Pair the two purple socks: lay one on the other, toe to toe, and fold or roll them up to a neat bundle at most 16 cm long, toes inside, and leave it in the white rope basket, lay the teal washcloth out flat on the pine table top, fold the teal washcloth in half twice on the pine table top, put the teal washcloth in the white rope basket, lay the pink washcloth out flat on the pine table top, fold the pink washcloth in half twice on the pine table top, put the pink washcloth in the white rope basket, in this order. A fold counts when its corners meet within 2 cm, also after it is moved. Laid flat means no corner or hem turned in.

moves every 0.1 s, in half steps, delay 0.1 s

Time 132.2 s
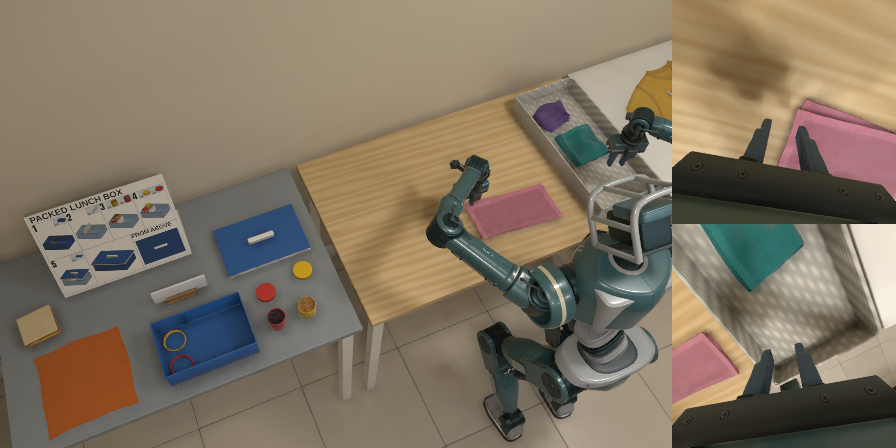C558 R724914563500600500600500504031e787862523 L601934538500600500593500538035e566864472

Le501492498
hold
hold
L514522511501500498500
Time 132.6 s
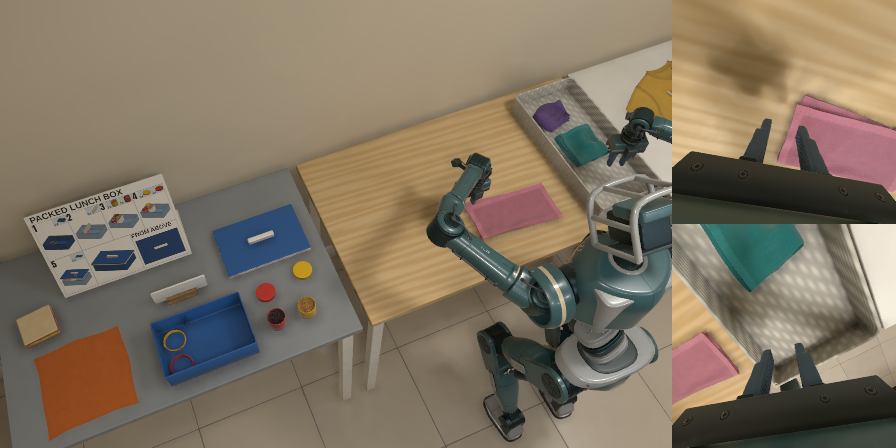C558 R724914563500600500600500504031e787862523 L601933538500600500593500538035e566863472

L527544521502502494500
L530562526502504494500
L526562526502502494500
L517558514
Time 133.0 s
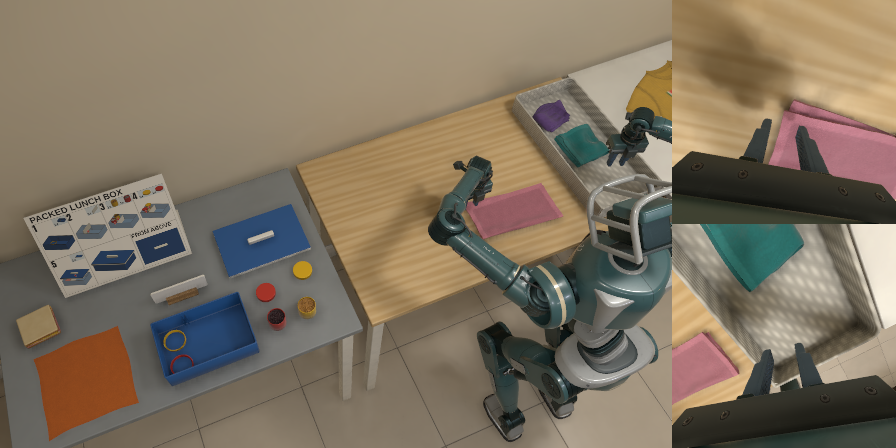C558 R724914563500600500600500504031e787862523 L607944543504600501593496536035e569870478

L506544505501500498488
L503526502
L509510505500500500476
L509506502
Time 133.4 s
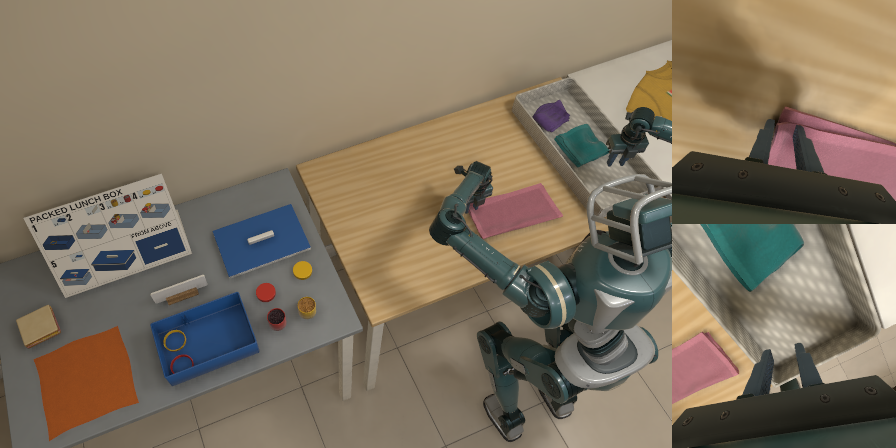C558 R724914563500600500600500504031e787862523 L609949544505600502593495536019e570873480

L509506502499500502490
L510506503499500502494
L510506503500500500495
L507508501
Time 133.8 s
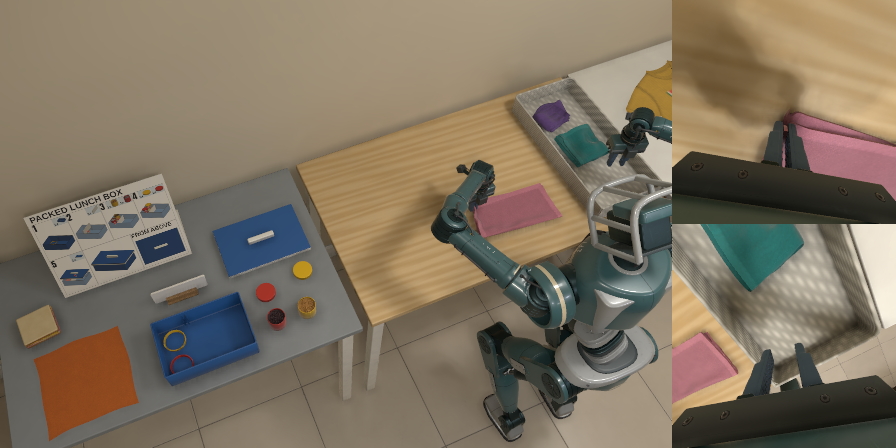C558 R724914563500600500600500504031e787862523 L610949545504600502593495536005e571873481

hold
hold
L508476496498500503500e508478503
L515444494497500508500e512460504
L526416487497500508500e513448500
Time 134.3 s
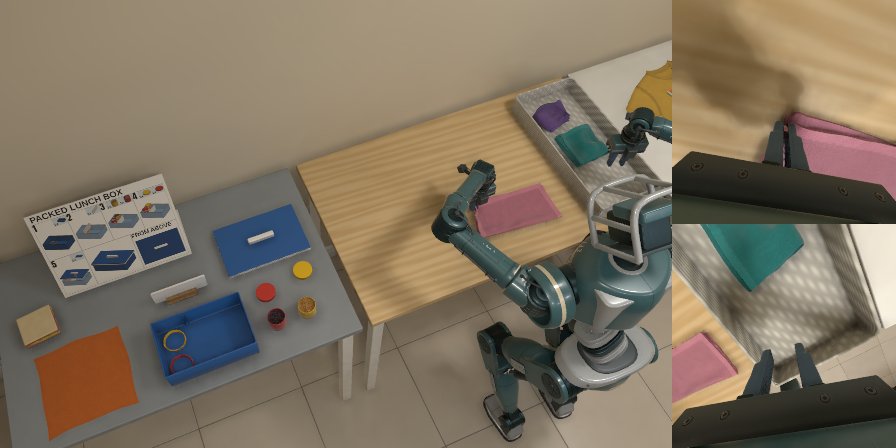C558 R724914563500600500600500504031e787862523 L611946544503600501593497536004e572869481

L530412485
L509458505499502502500
L485510529
L474550533
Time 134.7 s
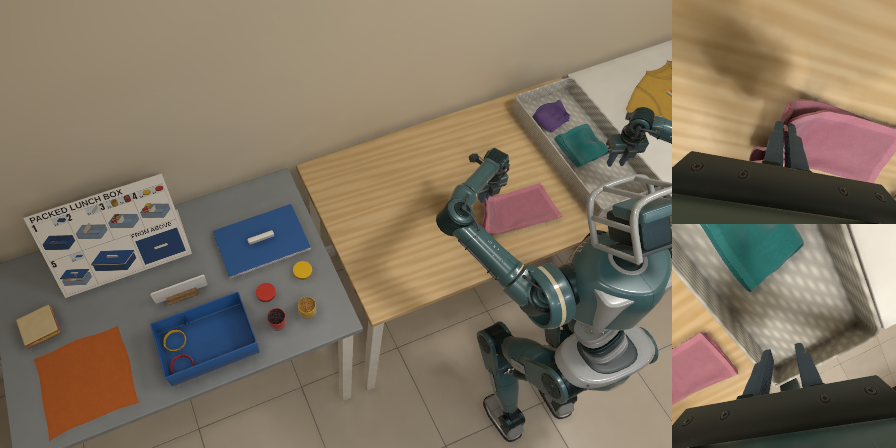C558 R724914563500600500600500504031e787862523 L615934544500600500593500536004e574865482

L476558527
L481556518
L484548513
L491530508
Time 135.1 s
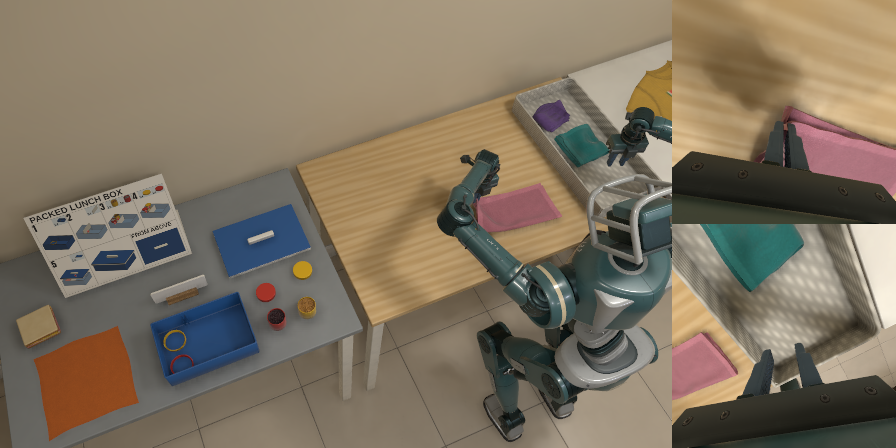C558 R724914563500600500600500504031e787862523 L610945549500600500593500536004e575871485

hold
hold
hold
R474504500500520500500e483484512
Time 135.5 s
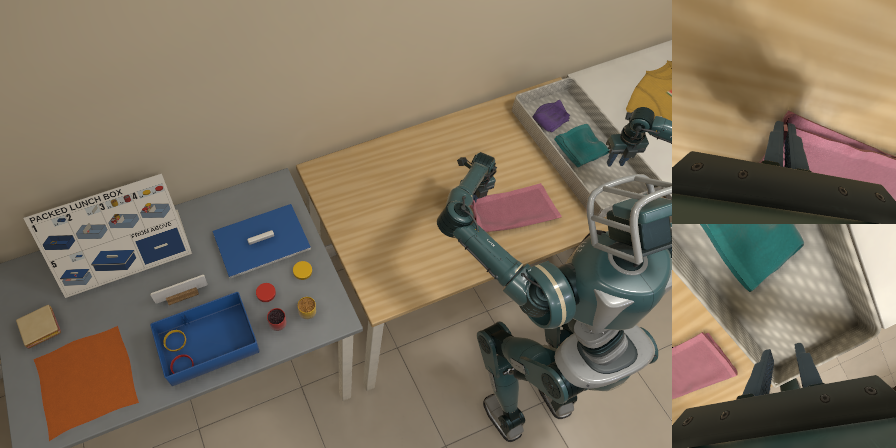C558 R724914563500600500600500504031e787862523 L610947550500600500593500536004e575872485

R449508500500542500503e463472524
R426510500500558497500 L498502499
R418512501500568497500
R412512499498572499500 L500500500
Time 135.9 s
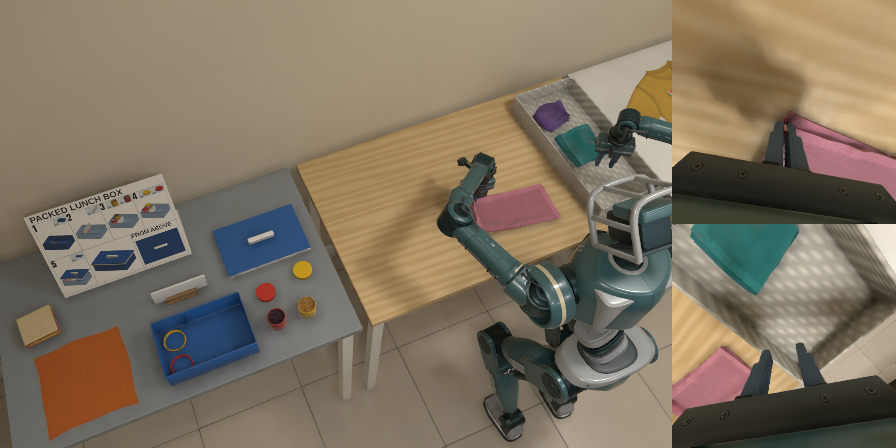C558 R711916564502600499594498467034e776856530 L609948550500600500593500536004e575872485

R412512499500572500500
R410510500500574500500e417472531
R410512500498574499500e415474527
R410516500498572499500e414484524
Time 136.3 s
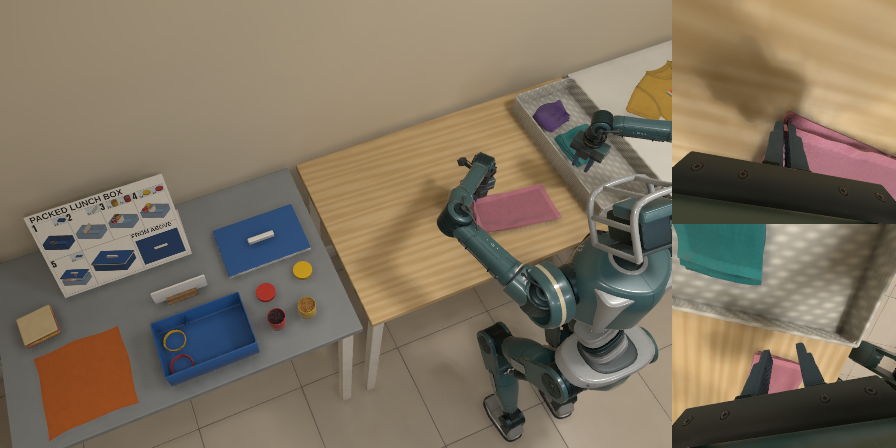C558 R692918564502600498565497424034e759851537 L609947550500600500593500536004e575872485

R412526499498570499500e414494521
R422546502499554502500e423508520
R432568502499536502500
R445586505500518500500
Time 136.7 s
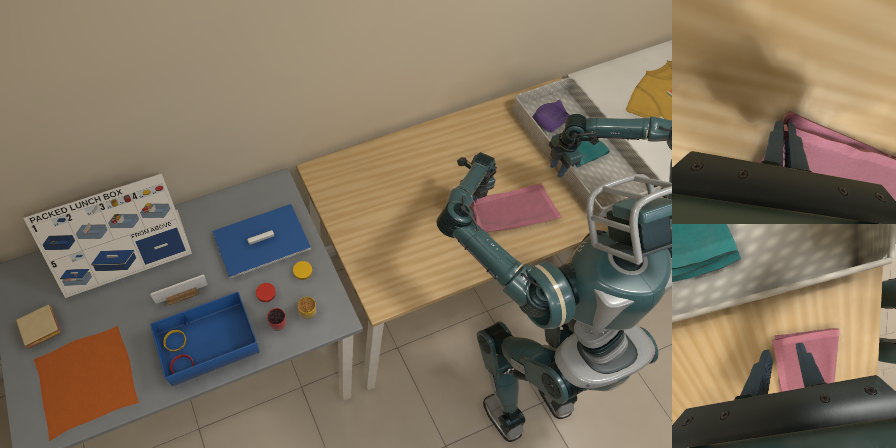C558 R675928564502600495530495405034e742852542 L609947550500600500593500536004e575872485

R459592506
R479580504
R492566501
R497552500
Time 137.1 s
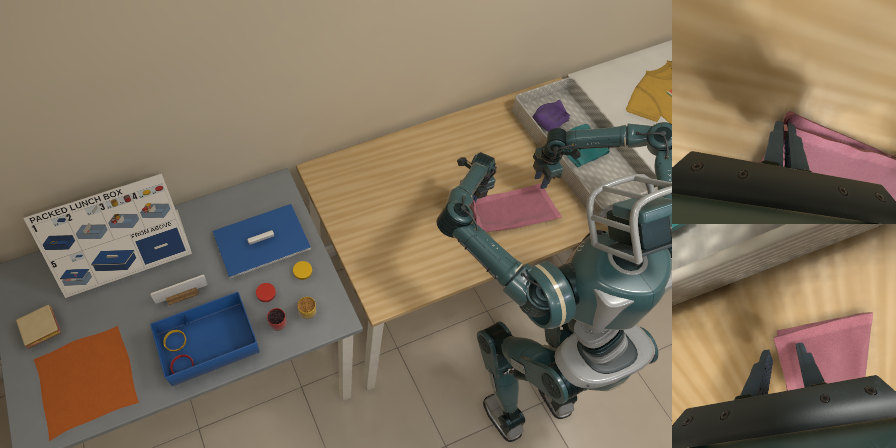C558 R670944565502600495528495404034e734861545 L609948550500600500593500536004e575872485

R499542502500500503489
R501526496
R503508492500500500478
R505504491
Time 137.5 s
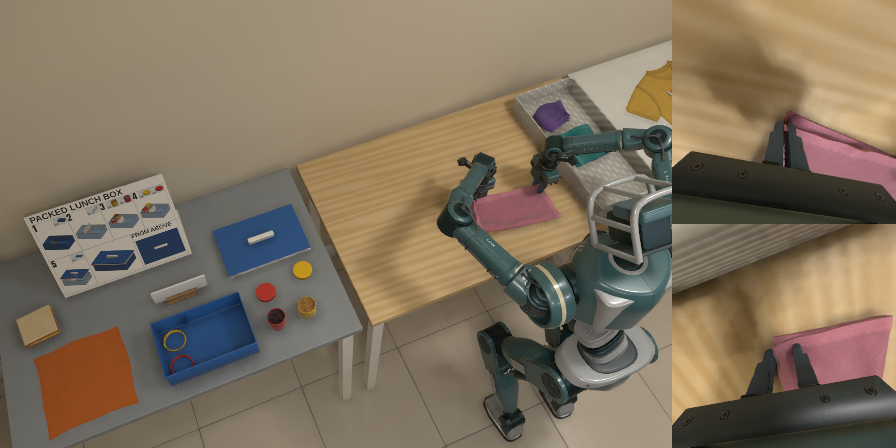C558 R670949564501600495528495404017e734863546 L609947550500600500593500536004e575872485

R506506489500500500491
R506506487500500500493
R506506487e498494499
R503506490
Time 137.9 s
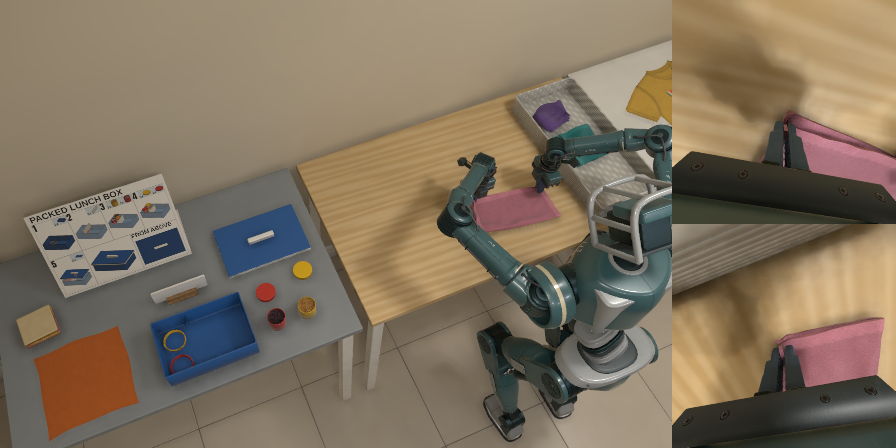C558 R670949562501600496528496404005e735862546 L609948550500600500593500536004e575872485

hold
hold
hold
R506476487498498499500 L504472485497498500500
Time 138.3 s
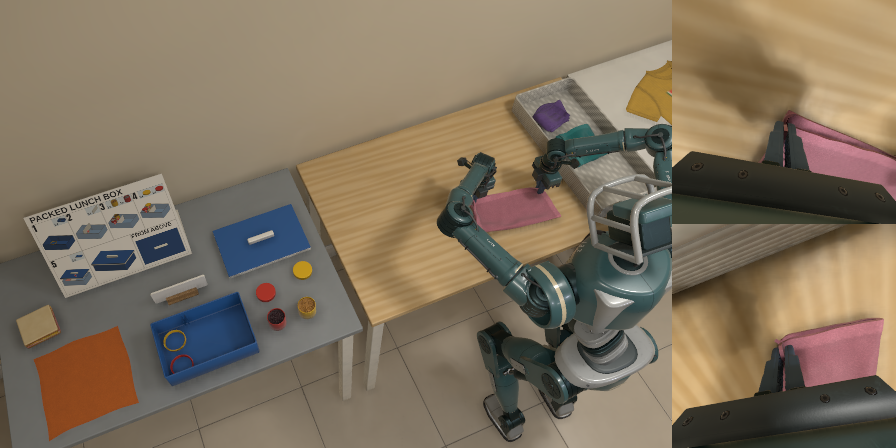C558 R670949562501600496528496404005e735862545 L609948550500600500593500536004e575872485

R510444475497498498490 L509442469
R512414466498498499500 L515416456498498499500e482450471
R513400462498496499500 L515406448497496498500e482446465
R514394460496496499500 L517402447494496498500e486444463
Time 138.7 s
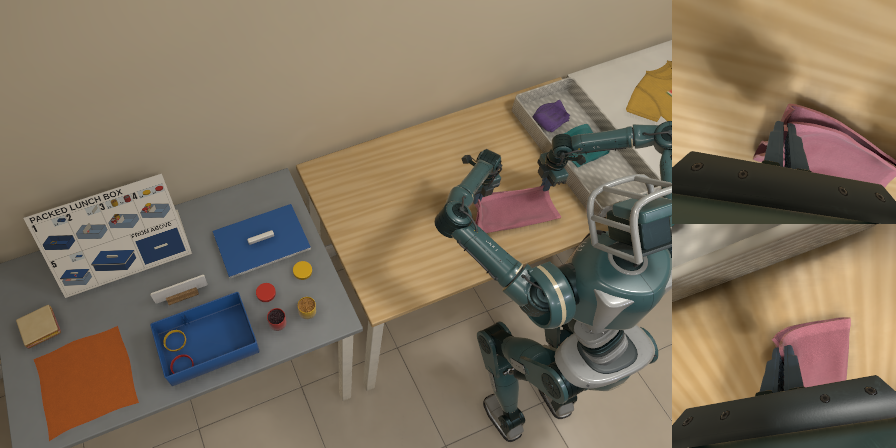C558 R672937556501600495529495404003e738856544 L611935543500600499593500537004e573866481

R514396460 L518402445
R514400457497498498500 L519406441494498498500
R515404453497496498500e522452472 L519408438494496498500
R517408447497496498500e524454470 L519410434494496498500
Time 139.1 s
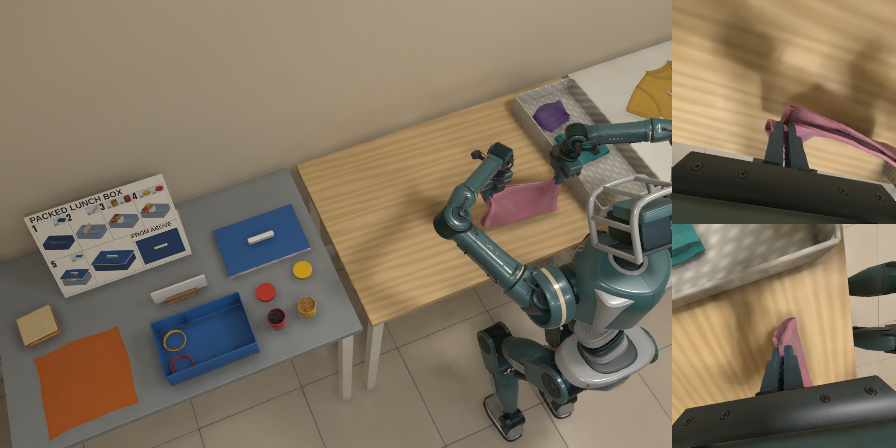C558 R675913547502600493531493405003e746843537 L615912529502600496592500540004e569853471

R518412442496496499500e524460470 L523412429494496498500
R519418441496496499500e524466470 L524418427494496498500
R520422437494496498500 L524422425494496498500
R519424434495496496500 L524424422494496498500
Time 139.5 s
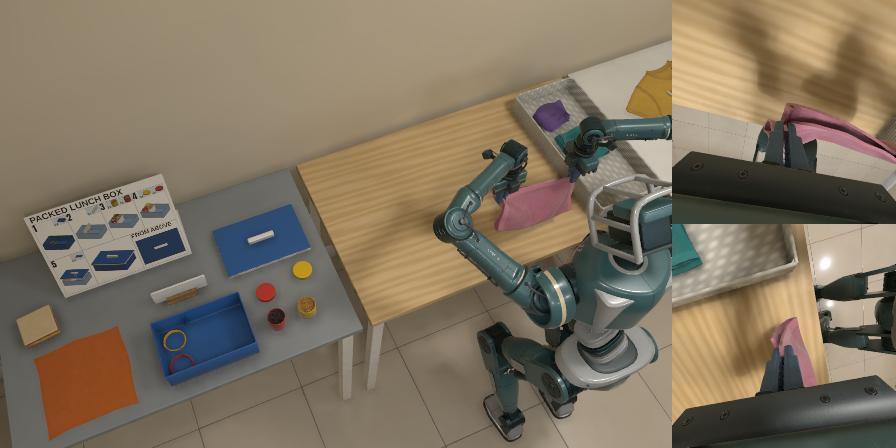C558 R679895534503599490534490406003e751836530 L620895514503600492591500542004e568845462

R519424434497496498500 L525424420494498498500e501464457
R519424434496496499500 L527424422494498498500
R520430439496496499500 L523430429494496498500
R507466472502496501500 L510466462500496500500
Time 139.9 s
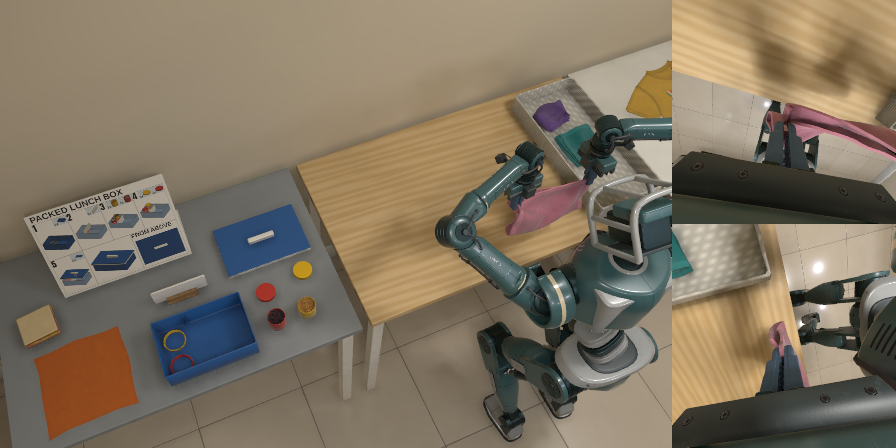C558 R683879520504599488536488408003e755830524 L625879498504599489590501544004e568839454

R491510511509498502500e498496496 L493510505508498503500
R477550548512498504500e488508511 L480548545511498506500
R471570566513500506500e484518523 L472570564513498506500
R469582575513500506500e479526532 L470582573513500506500
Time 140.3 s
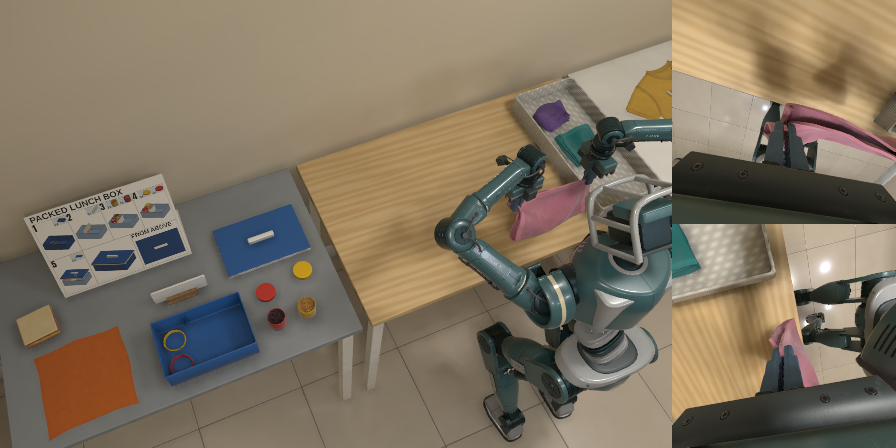C558 R679886527502600496537495407003e753831526 L622886504502600496589501546004e566841455

R469582575512500504500e475528531 L469584575512500504500
R470580573509500505500e472532532 L470580573508500503500
R470582573e469534532 L469582575506500502500
R469582575505500504500 L469582575506500502500
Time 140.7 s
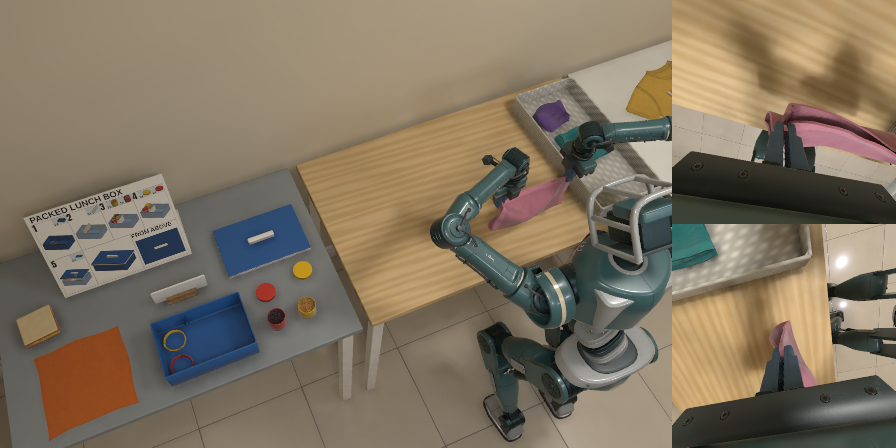C558 R673903542500600501537501407003e747838533 L616903519499600501589500545004e566848462

R469582575506500502500 L467584574506500502500
R470582573506500502500 L470582573506500502500e507534539
R470582573506500502500 L470582573506500502500e512534540
R468580572505498504500 L470582573506500502500e515538542
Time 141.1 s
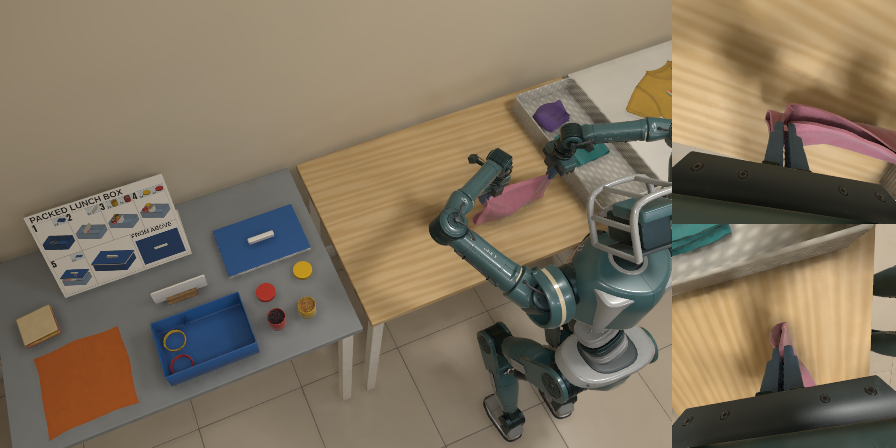C558 R667921558499600505537505407003e739847540 L610920534498600505589500545004e567856470

R467582574505500504500 L468584572
R469580575508500503500 L468582572506500502500
R470580573508500503500 L470580573508500503500
R469576575509500505500 L467578576511500506500
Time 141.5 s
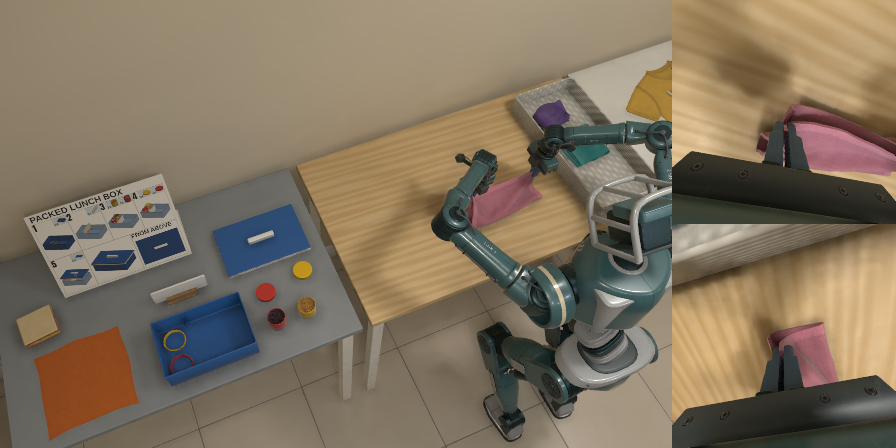C558 R662936571497600508538508408003e732855543 L604936547497600507589499545004e570863477

R467570576511500506500 L467570576512498504500
R470546570513500506500 L470546570512498504500
R473518563512500504537 L473518560510500503536
R479482549 L474484533
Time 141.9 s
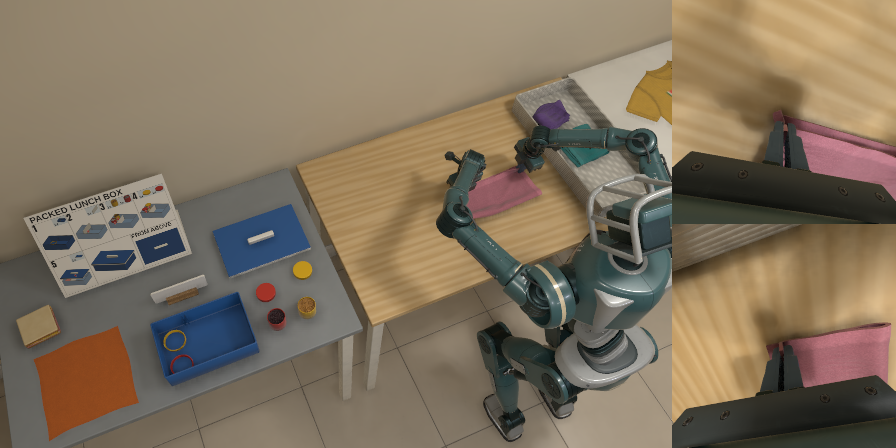C558 R656948586494599515537516409003e723867546 L598948562494599514589499545004e575873485

R486460530502500501532 L476462501502496501534
R500442497497500500500e502466494 L490442474498474499500
R513438467496500499513 L512438459497452498514e491448480
R525450449494500498500 L525450449495434496500
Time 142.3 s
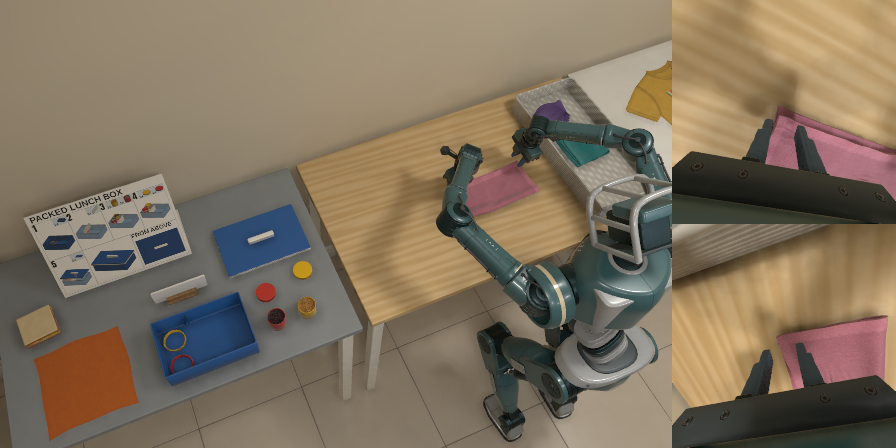C558 R655938588494599514537516409037e721863545 L596938560492599513580498560036e574868483

R530472440492500497500 L528470446494428495500
R528482436491500495500 L528482443493424492500
R528482436491500495496 L528482446493424492497
R529480434491500495500 L529480444495424491500
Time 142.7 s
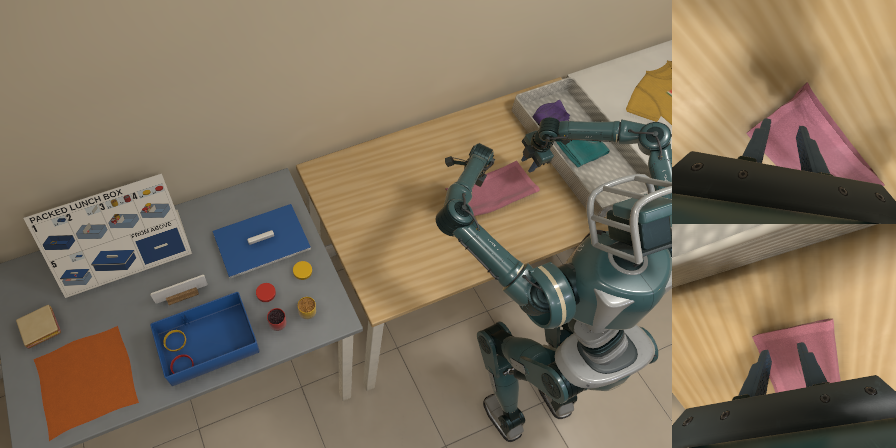C558 R661932575497600509538510408033e729856544 L601932548492600505538499592033e573862480

R528480436491500495500 L531480445496424492500
R528480436491500495500 L530480442497424490500e487474472
R529482438490500497497 L529480444499426492497
R525484446491500498500 L525482453501436493500
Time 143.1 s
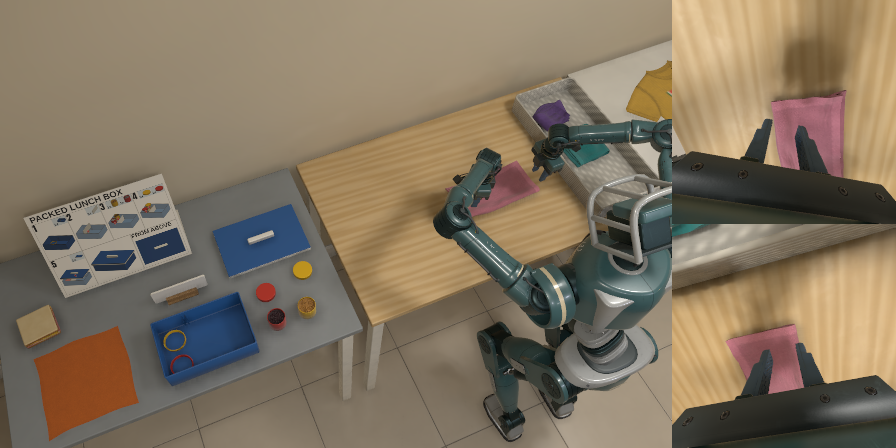C558 R667928561499600503538503408030e737852542 L607928536497600500485499599030e570856474

R520488459494500498500 L519488464501452493500
R510494477 L511494480501472496500
hold
hold
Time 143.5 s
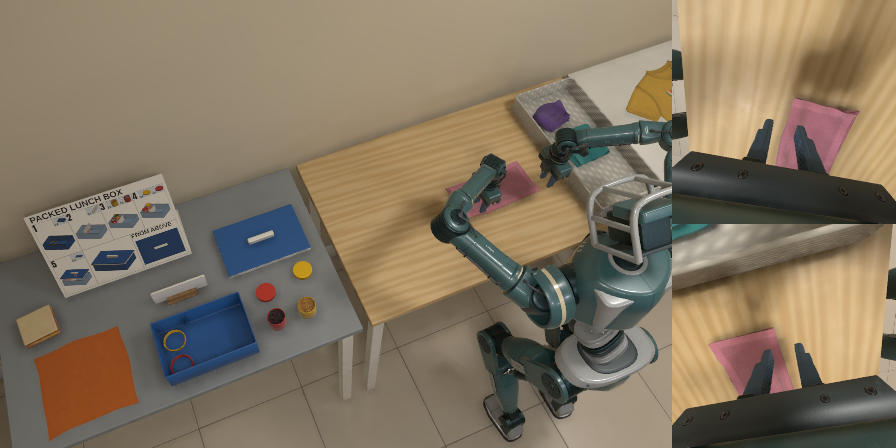C558 R669926556500600500538500407030e739850541 L610926531500600501462499593030e568855470

L499502502
hold
hold
R484518523e478506505 L490516525500498500500
R469536549 L479536549
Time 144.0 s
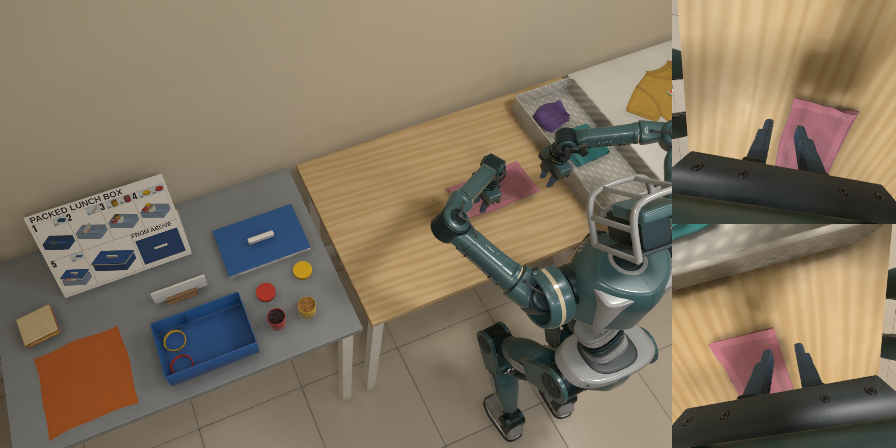C558 R669927556500600500538500407030e739850541 L610926532500600500463500593030e568855470

R455550569500498500500 L470552570498498499500
R453556575 L469556575500498500500
R459562564500496500500 L475560564
R471566546 L481566546502498501500
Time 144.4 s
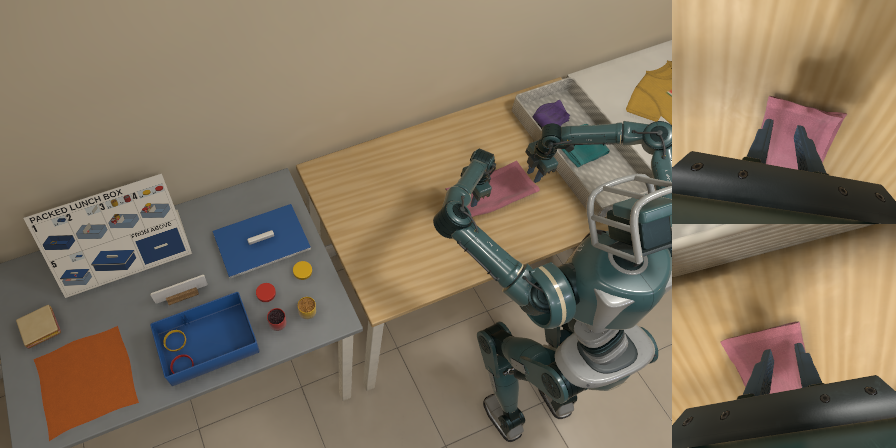C558 R660937570500600500539500408030e725861545 L604937546500600500461500592030e573864481

R483562525 L489564524
R496554505 L498554506
R510530477 L510530477e494502495
R522512453 L522512453
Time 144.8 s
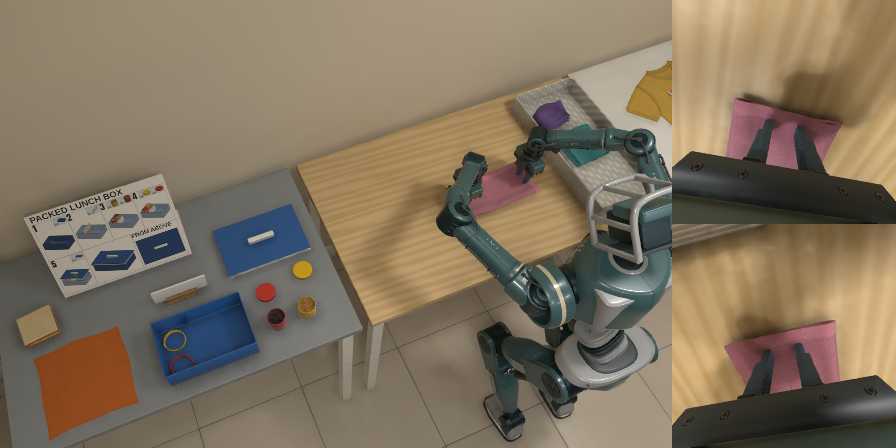C558 R657949575500600499540499408030e721868546 L602948551500600500460500592030e575870484

R530508437e535472497 L528508436
R531506435 L529508431
R532506434 L530508430
R532508434 L529508431
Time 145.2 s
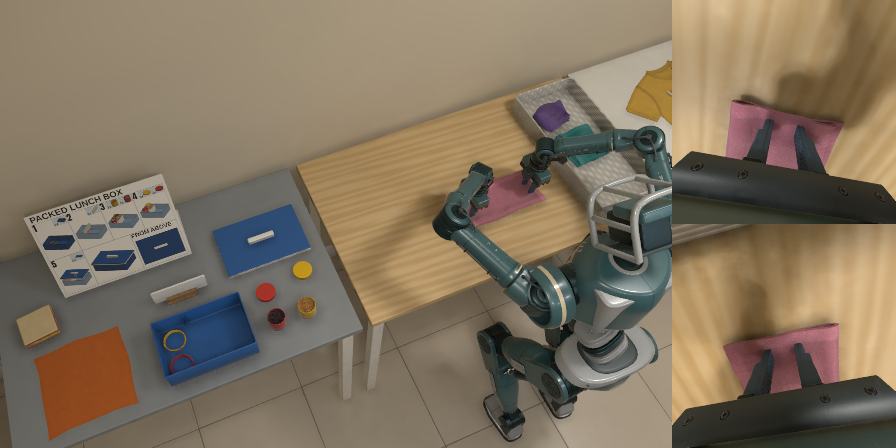C558 R663949562500600501540501408030e729862545 L607949538500600501460498592030e570866478

R530508437 L528508436
R528502443 L524504440e491486483
R519478464 L515480461e494476482
R512450484498498499500 L510450485496502499500
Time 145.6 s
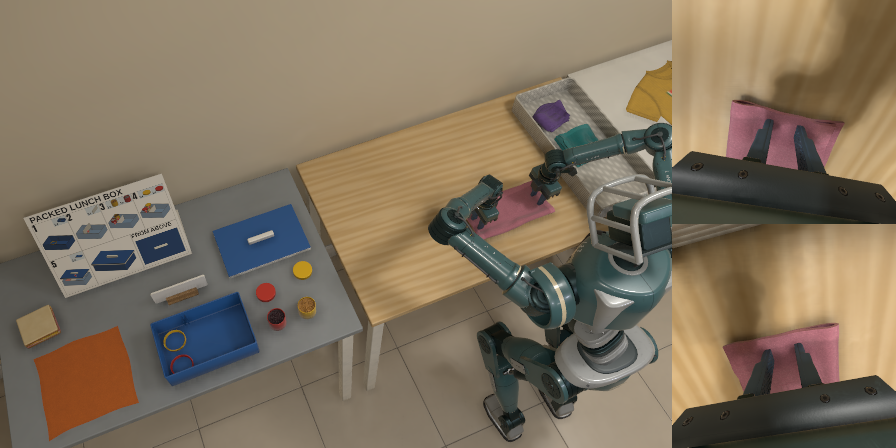C558 R668949550500600500540500408030e734858544 L613948526500600501460499592030e567862473

R519428502500488500500 L520430503498516499500
R539422508500474500500 L537426511500534500500
R562436516500460500500e571476482 L558444518500552500500
R575454518498450499500 L571462523500564500503
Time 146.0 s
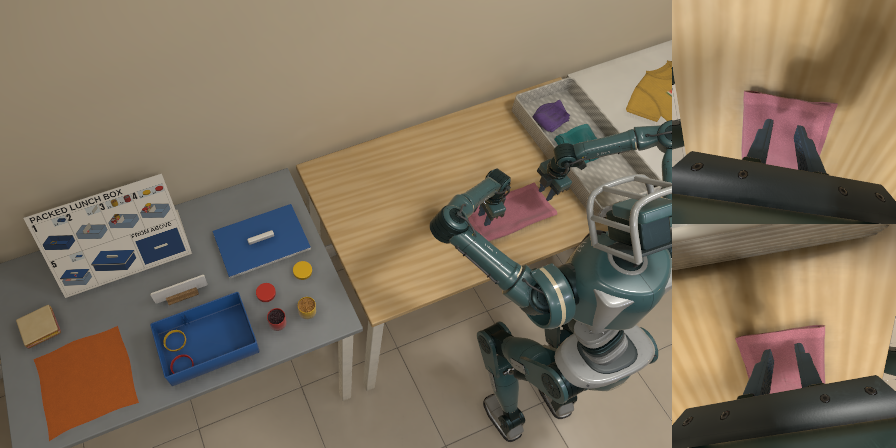C558 R673934551499600500551501414030e745852541 L618935527500600500476499597030e570857475

R581466521500446497500 L576474527500570500500
R582466522500444497500 L578476527500572500500
R579466522500444500500 L576476527500570500500e552496547
R578466521500446500500 L574476526500570500500e555494544
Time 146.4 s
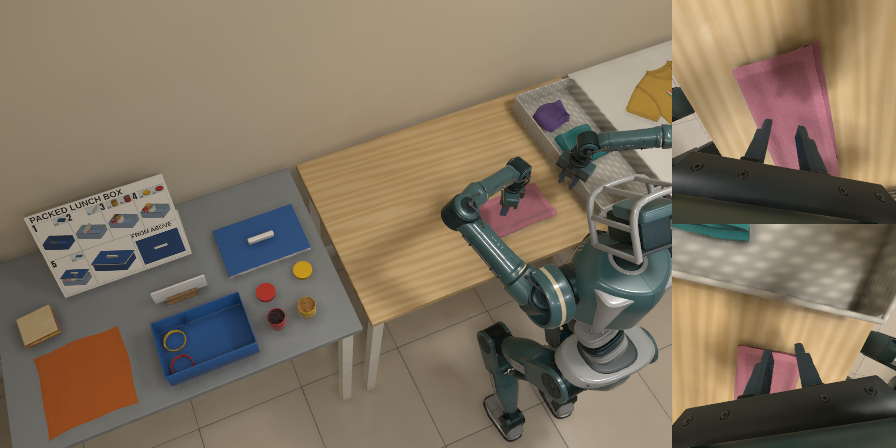C558 R690927555500600500580500440030e763853536 L634929532500600500526500597033e580856484

R579466519500446500500 L574476526500570500500
R579466519500446497500 L574476526500570500503
R579466522500444497500 L576476527500570500500
R578468521500446497503e556514465 L574476526500568500500
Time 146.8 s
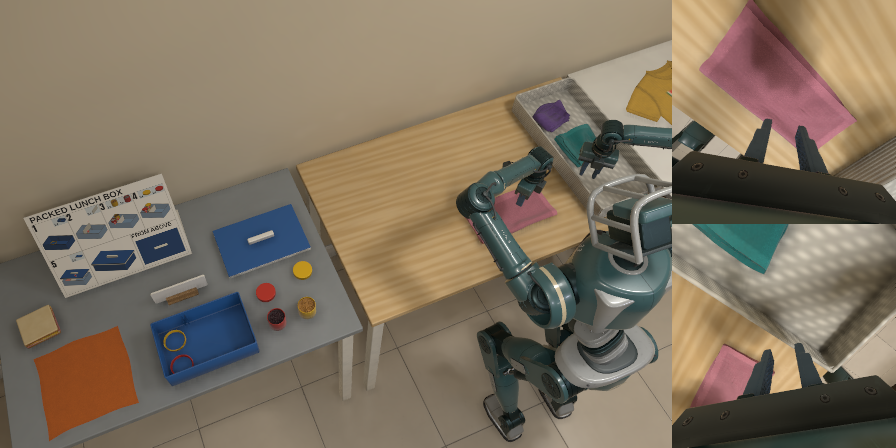C558 R705920559499600500595501470030e774856531 L648925537500600500565500576037e589856491

R565472518500454500500e541512471 L562480521500558500500
R548478513500466500500e530510478 L546484516500544500500
R527488508500482500500 L524492509501524498500
L509498502
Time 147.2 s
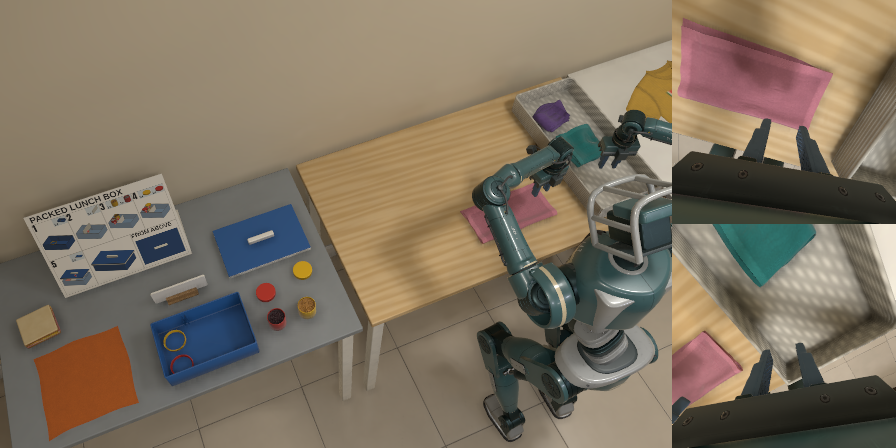C558 R718915562499600500600501503033e784859525 L661920541499600500590501543036e600857497

R500500500500498497500
L500500500500500500500
R500502500500500500500
hold
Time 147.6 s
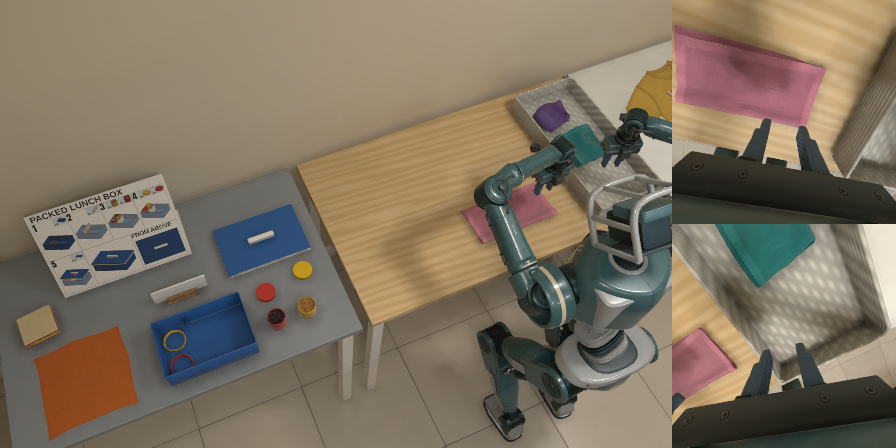C558 R720914562500600500600500506033e784859525 L662920542500600500592500539036e601858497

L500504503
L505520517499500502500
L514540531498500503500
L522558546498500503500
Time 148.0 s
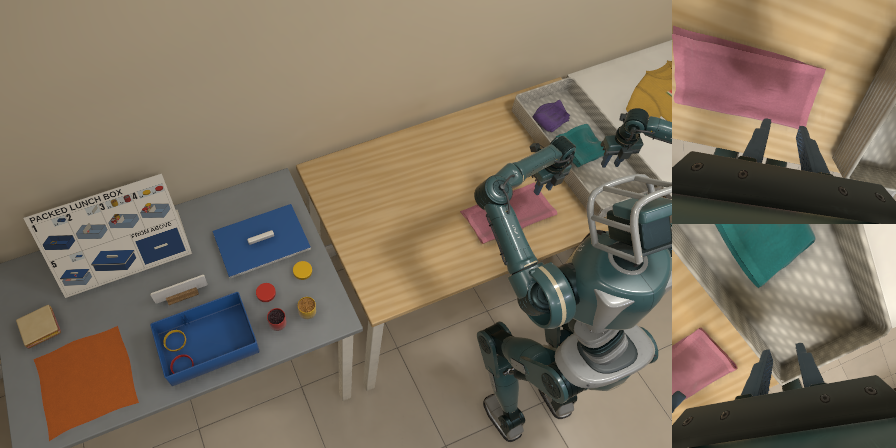C558 R720914562500600500600500506033e784859525 L663923544499600500592501539036e604860499

L523568554499500504500
L523570554498502506500
L521570547499502507500
L515568532499500507500
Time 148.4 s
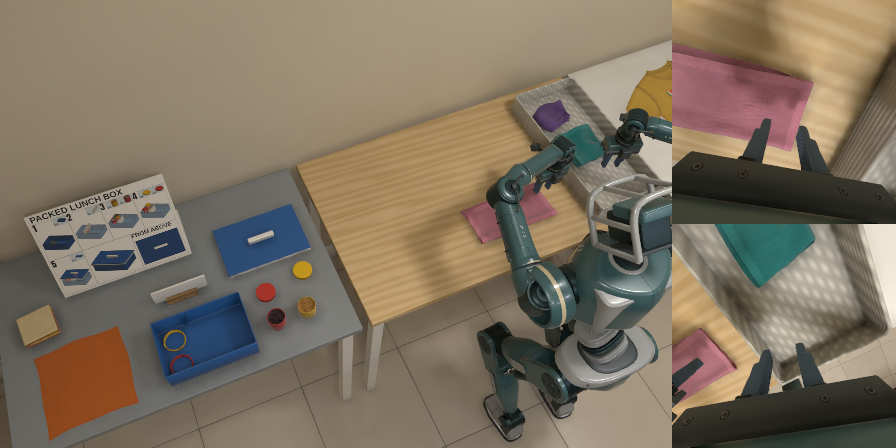C558 R720914563500600500600500506033e784859525 L668936554496600497592505539036e618871504

L506562518498500509500
L502556507497500508500
L502544501497500508488
L496526499
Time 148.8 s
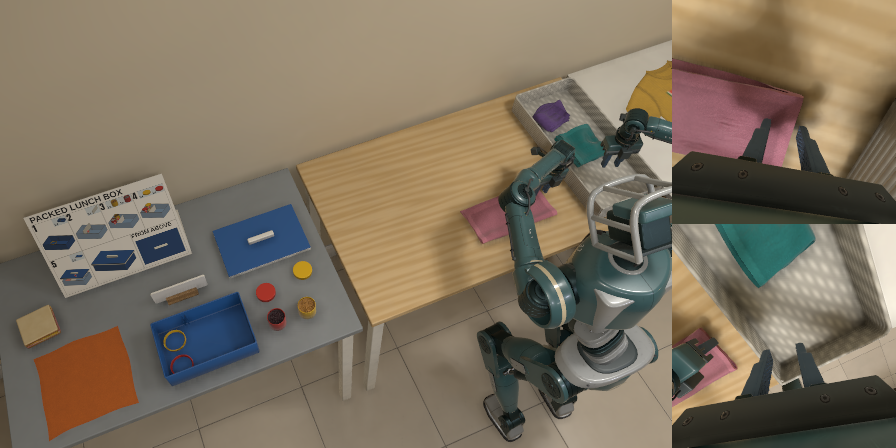C558 R720914563500600500600500506033e784859525 L669949558490599496592511539036e626879505

L492510497500500503478
L491510495
L491512495500500497491
L489512494500500497493
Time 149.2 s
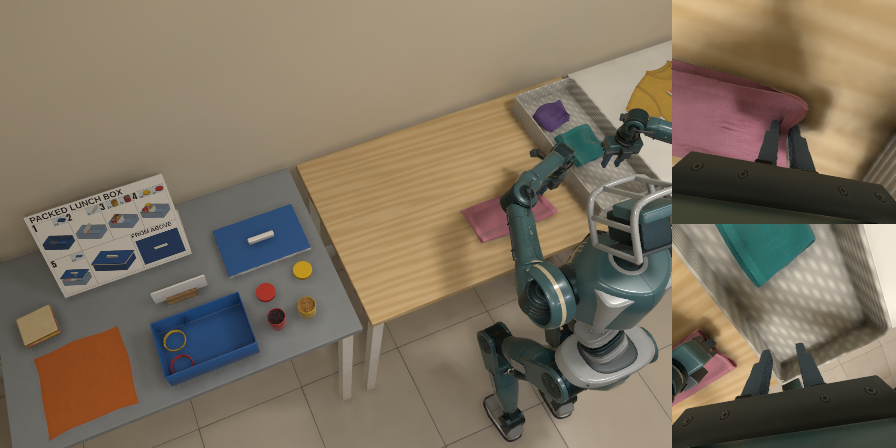C558 R720914562500600500600500506033e784859525 L668950557488599495591513539013e624878505

L487512494500500497494
L491512495500500500494
L492512497500500500495
hold
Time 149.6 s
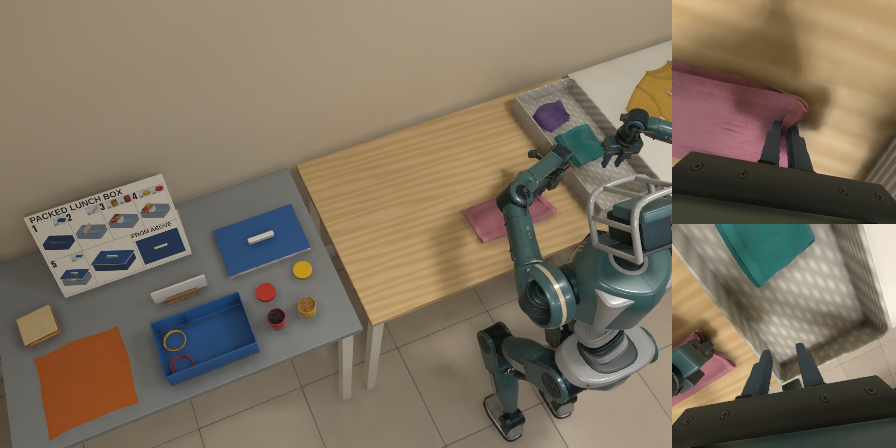C558 R720914562500600500600500506033e784859525 L667949557489599496591512539011e622877505

hold
L497512498497500500500
hold
hold
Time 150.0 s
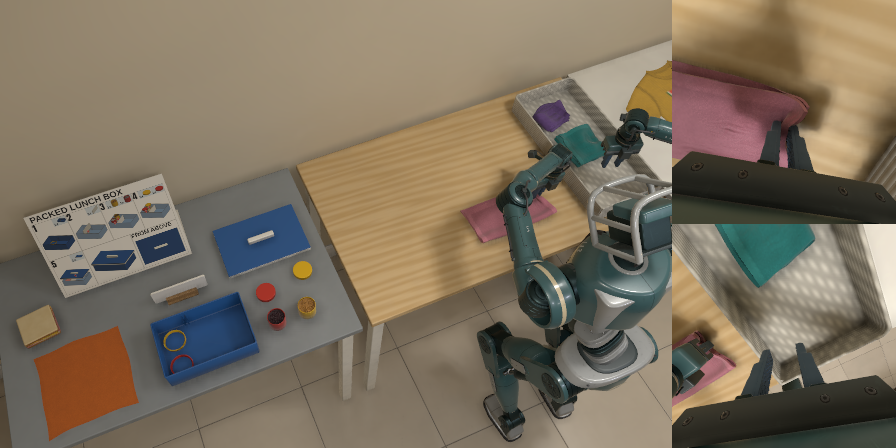C558 R720914562500600500600500506033e784859525 L667949556489599496592512538011e622878505

hold
L488484496504500488500
L479454491510500475500e411460483
L467422487516500464500
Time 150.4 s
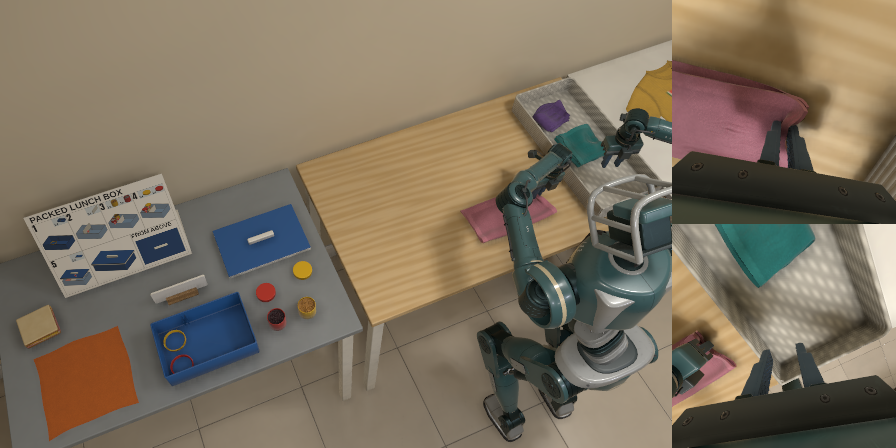C558 R720914563500600500600500506033e784859525 L665947556494600498592507539010e614874504

L462406480515500461500
L450410476513500464500
L436422472511500470500
L422438466510500475500
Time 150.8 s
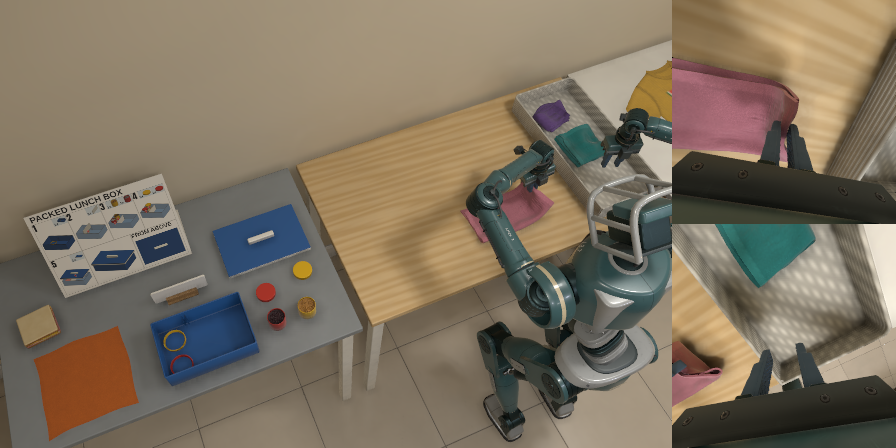C558 R720914563500600500600500506033e784859525 L656929552519598508590479538010e588867493

L416456461510500475500
L409476461510500475500
L407494459510500477500e409524405
L410514459510500477500
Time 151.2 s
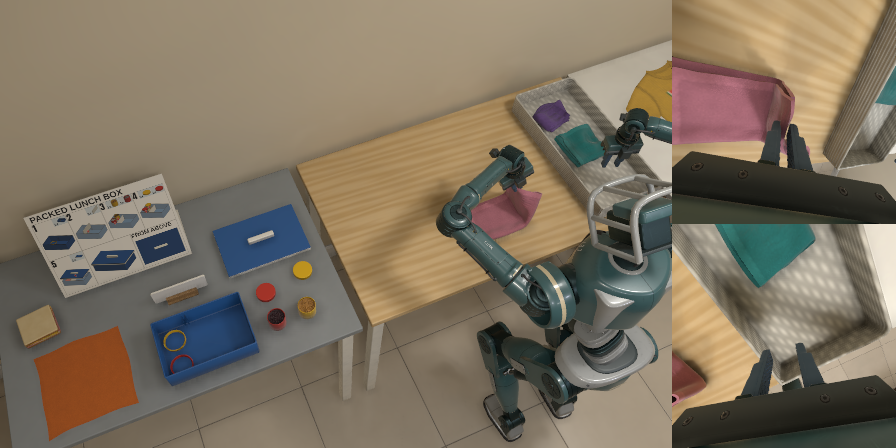C558 R720914562500600500600500506033e784859525 L638921544537592516584460535010e567870475

L411532460509500476500
L422550466509500476500
L431562471509500476500
L449568477510500477500
